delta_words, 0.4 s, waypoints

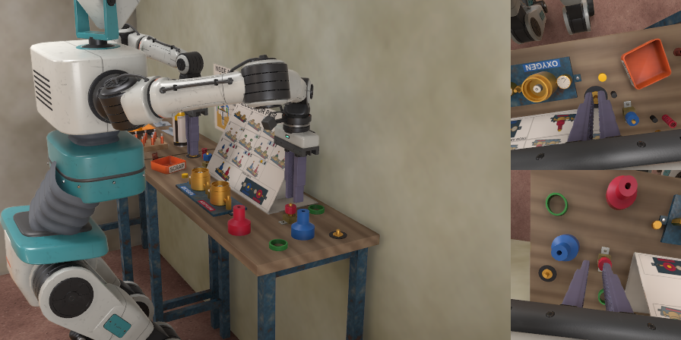R 94 551 1445, -1 100 0, -48 -1 88, 24. L -187 542 1795, 0 100 1, -48 -1 88, 9. Base. Camera 629, 0 32 95, 100 0 0

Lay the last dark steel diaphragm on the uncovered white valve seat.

R right 82 down 14 near 55 tipaway 0 L right 24 up 10 near 87 tipaway 0 close 3 B500500500
